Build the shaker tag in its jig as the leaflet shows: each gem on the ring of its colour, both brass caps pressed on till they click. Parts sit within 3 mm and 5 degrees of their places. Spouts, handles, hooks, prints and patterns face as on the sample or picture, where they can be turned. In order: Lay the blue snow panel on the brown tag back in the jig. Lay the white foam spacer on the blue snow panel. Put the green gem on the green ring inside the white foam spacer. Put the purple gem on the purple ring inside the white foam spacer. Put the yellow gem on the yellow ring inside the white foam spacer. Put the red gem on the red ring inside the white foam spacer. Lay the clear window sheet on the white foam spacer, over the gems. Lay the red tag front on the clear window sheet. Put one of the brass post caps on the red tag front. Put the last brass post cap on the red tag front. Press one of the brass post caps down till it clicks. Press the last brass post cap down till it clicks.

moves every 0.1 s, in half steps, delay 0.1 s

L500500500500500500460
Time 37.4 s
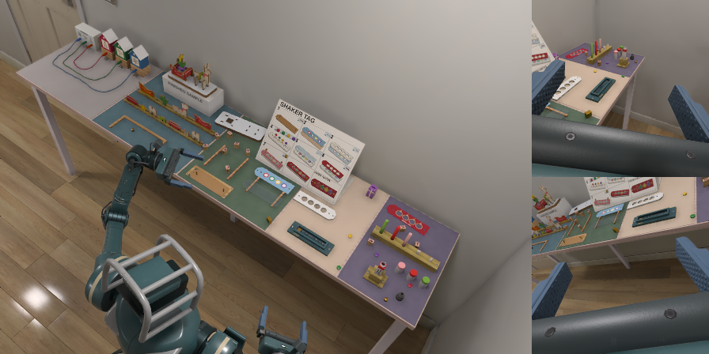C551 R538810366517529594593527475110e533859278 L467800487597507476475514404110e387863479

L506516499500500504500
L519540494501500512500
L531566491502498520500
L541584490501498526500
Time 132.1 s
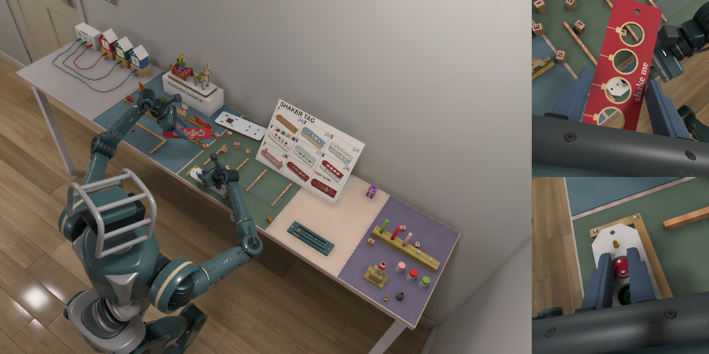C551 R462878549442560554568499574016e514860449 L449823557561579506510499400055e368836543

hold
hold
R502488498500500500540
R504466498500500500540
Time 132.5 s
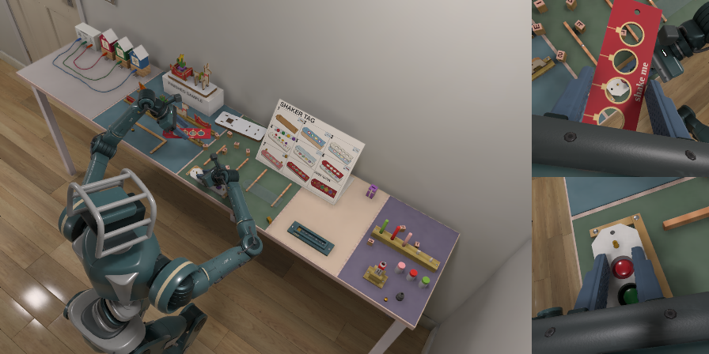C551 R462878549442560554568499574029e514860449 L449823557561579506510499400055e368836543

R523454492500498500536
R554458484
R579462474500496502500
R590466469500494502500
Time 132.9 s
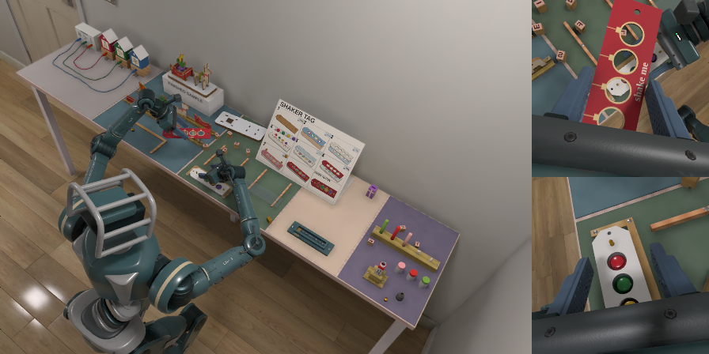C551 R470869547441560554567499574065e516856448 L449823557561579506510499400055e368836543

R594472468502494502500
R594482468
R598490468500496502500
R598496466500494502500
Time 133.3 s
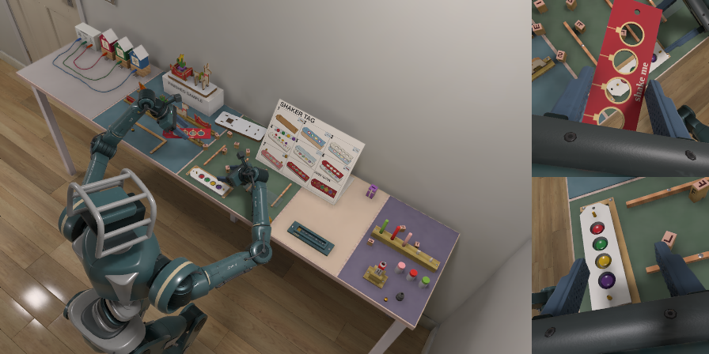C551 R491864539438559552564499577070e522854441 L449823557561579506510499400055e368836543

R598502466502494500500
R598508466502496500500
R596512468500496500500
R594518470500494500500
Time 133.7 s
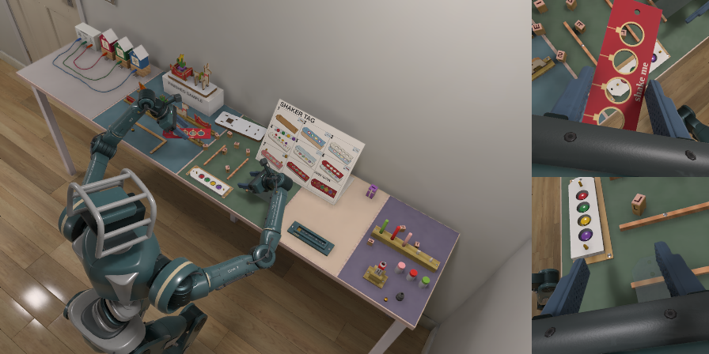C551 R513864532436558550561499579070e525853436 L449823557561579506510499400055e368836543

R581524474
R560534480500496502500
R537534490
R512530499
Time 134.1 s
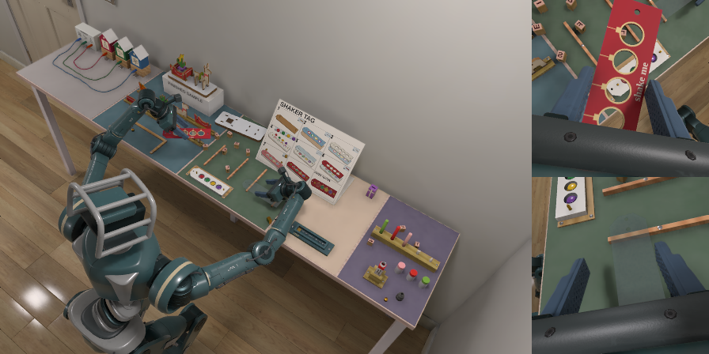C551 R529870526433557548558500581070e524850438 L449823557561579506510500400055e368836543

R500522502
R498510502
hold
R500500500
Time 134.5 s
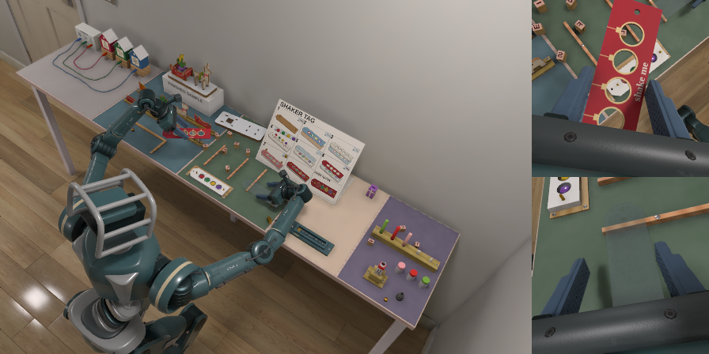C551 R529874527433557548558500581070e523851440 L449823557561579506510499400055e368836543

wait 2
R499508508500500500497
R498516516500502500496
R496518516
R495518512
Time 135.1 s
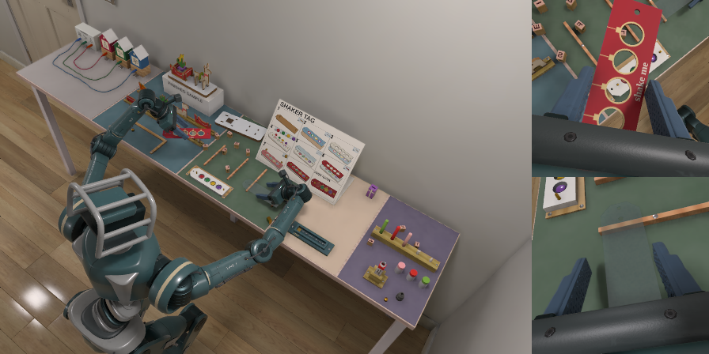C551 R529876528434557548559500581066e522851441 L449823557561579506510499400055e368836543

R495516508
R496514504
R498510502
hold
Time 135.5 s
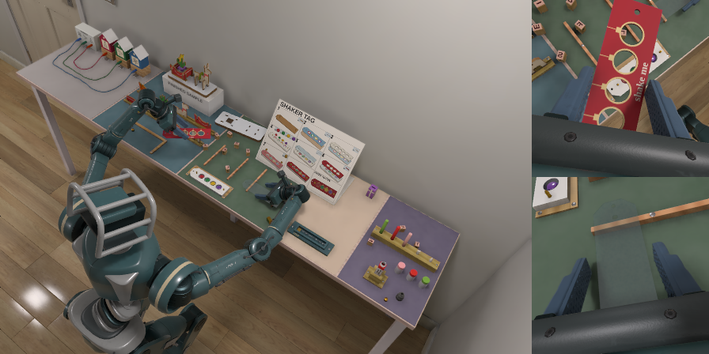C551 R528879530434557548559500581066e521853443 L449823557561579506510499400055e368836543

hold
R500498500500500500497
R500498500500500500496
hold
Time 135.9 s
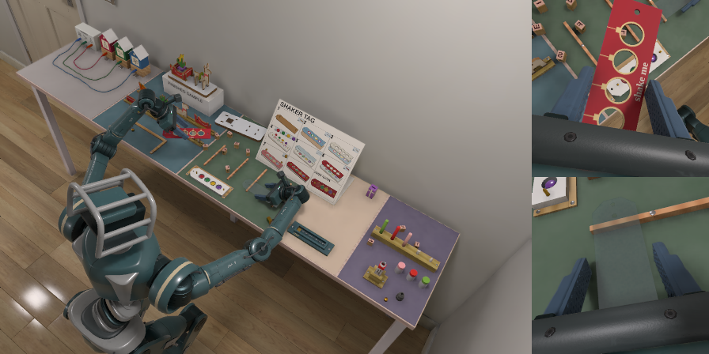C551 R528880530434557548559500581063e521853443 L449823557561579506510499400055e368836543

R500500500500500500497
hold
R500500500500500500497
hold
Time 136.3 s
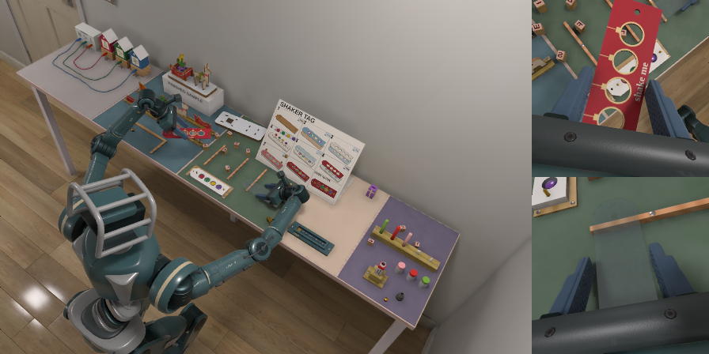C551 R528879530434557548559500581059e521853443 L449823557561579506510499400055e368836543

R500500500500500500497
hold
hold
R500500500500500500496
R500500500500500500509
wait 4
R498478500
R492458503
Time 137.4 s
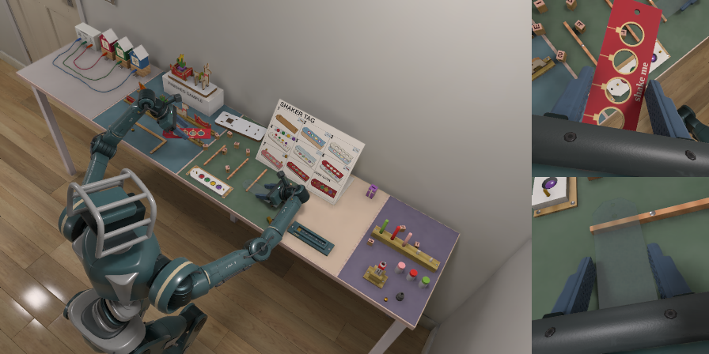C551 R528879530434557548559500581055e520853443 L449823557561579506510499400055e368836543

R468460517
R440474532
R421486542
R413490545
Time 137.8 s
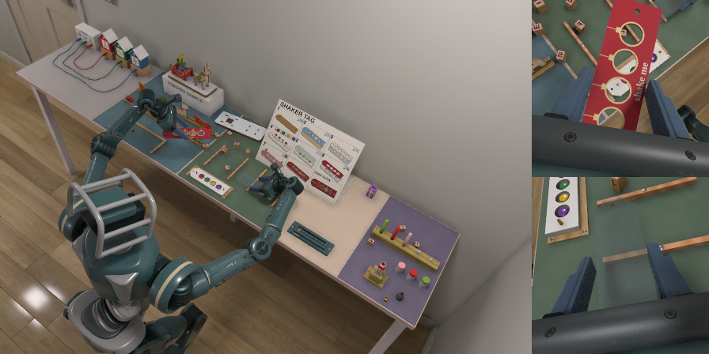C551 R519872535434558548559500581055e521851443 L449823557561579506510499400055e368836543

R413490547
R415490545
R428492539
R441494530
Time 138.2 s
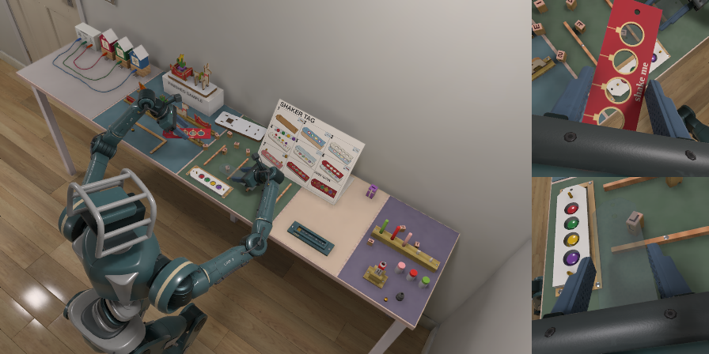C551 R500869545434557548559500581055e517853447 L449823557561579506510499400055e368836543

R459496522
R474496513
R487498507
hold
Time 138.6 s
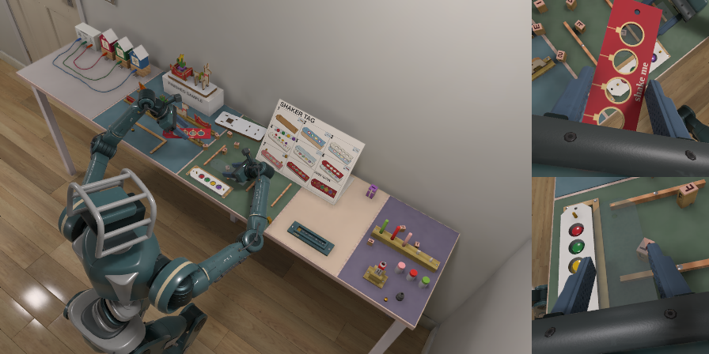C551 R492869549434557548559500581055e514853451 L449823557561579506510499400055e368836543

hold
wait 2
R479504494
R455508487
R438512481
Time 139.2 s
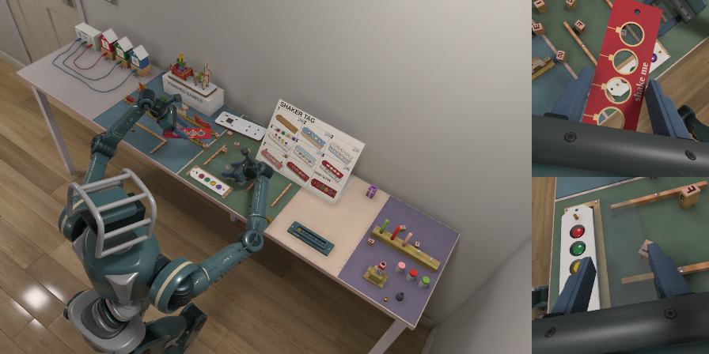C551 R490869549434557548559500581055e514854451 L449823557561579506510499400055e368836543

R428512478
R432510479
R447510484
R467514490
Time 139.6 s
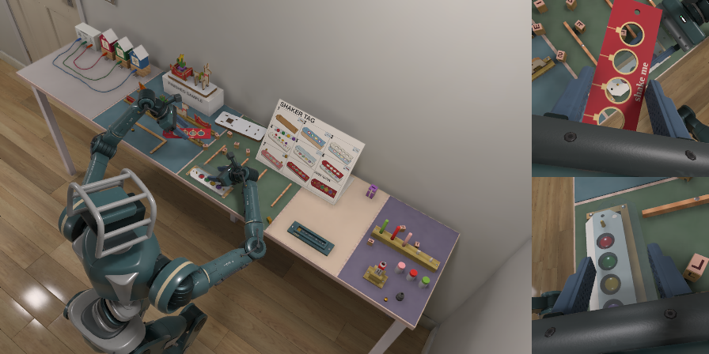C551 R475872545434557549559499581055e517858446 L449823557561579506510499400055e368836543

R485518494
R494520497
R498520500
R500518500
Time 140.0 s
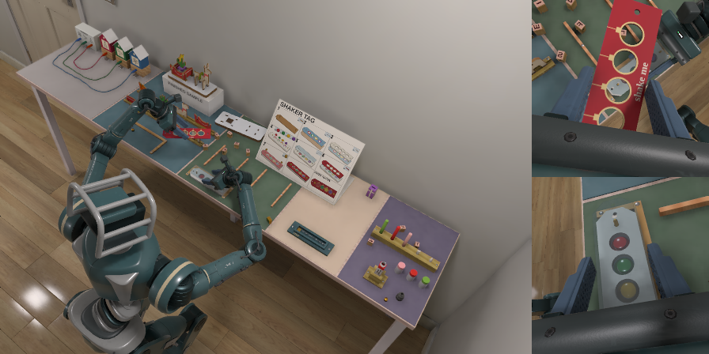C551 R470875543434557548559500581055e517861445 L449823557561579506510499400055e368836543

R500516500
R502512500500500498500
hold
hold
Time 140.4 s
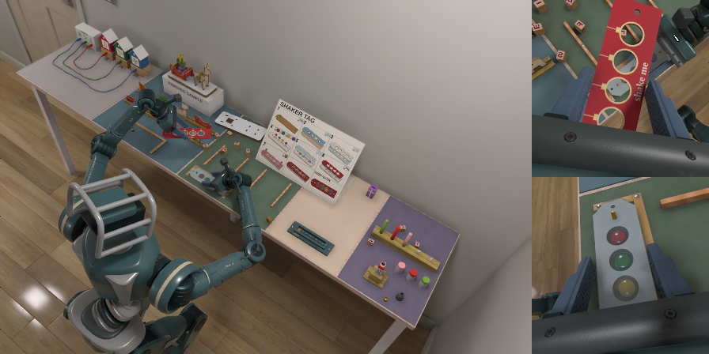C551 R470879543434557548559499581056e517863445 L449823557561579506510499400055e368836543

R500500500500500500510
hold
R500500500
hold
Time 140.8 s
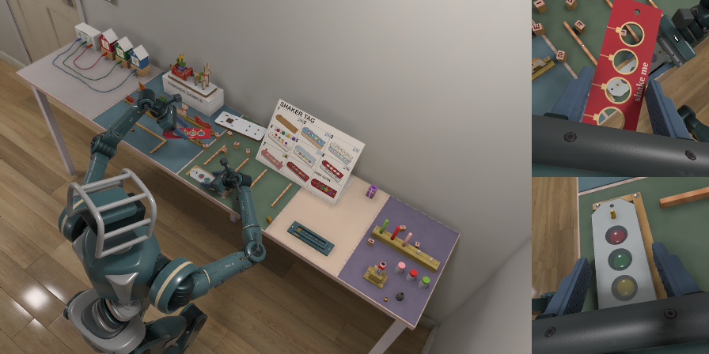C551 R470879543434557548559499581066e517863445 L449823557561579506510499400055e368836543

R500496500500500500497 L498502496
R502476498 L492516481500508500500
R509458493500502500500 L484532462500514500500
R533460475500512500500 L476548441500522500500
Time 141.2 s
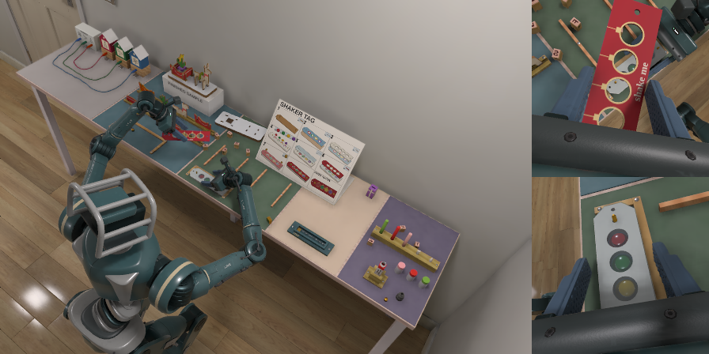C551 R471875543434557549559499581065e517862445 L448825554561579503506500400055e367837543

R559470456500522500497 L474562427500528500500
R575476442500526500500 L476572425500532500500
R579480438500528500497 L479578431498536500500
R581480436500530500500e542480404 L492582445498538500500
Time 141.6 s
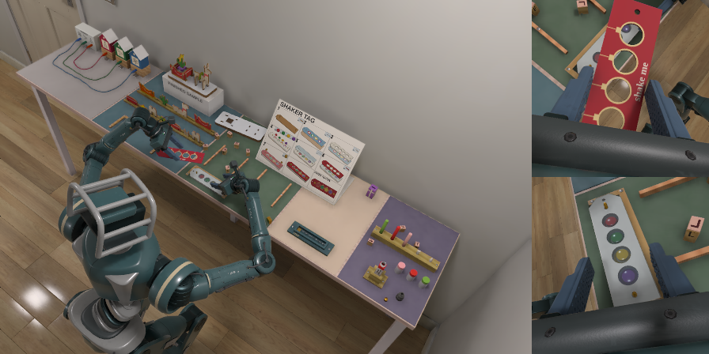C551 R484869533443558559571499570057e525859433 L442839539561579491485500401055e358848543

R583480436500530500497e534480405 L504584462500538502500
R583480434500528500500 L518584484500536502500
R583482434500528500497 L530580503498536500500
R583482436500528500500 L533570512498532500500
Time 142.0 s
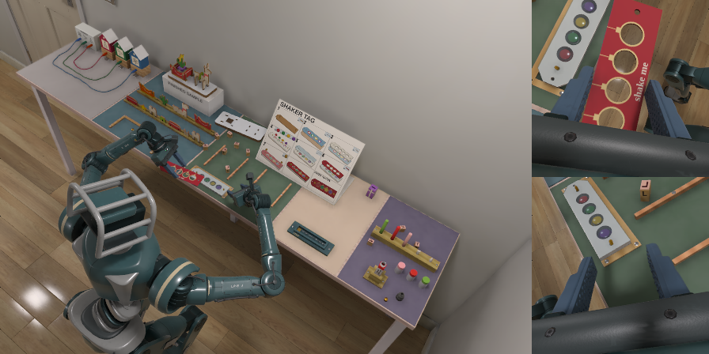C551 R502864518458557570585499552051e533856412 L444857533555579474458499409055e355859541

R583484434498530500497 L529558515500526500500
R583488434498530500500 L521540512502518500500
R583490434500528500497 L513526507500510500500
R584492432500528500500 L508512503500504500500
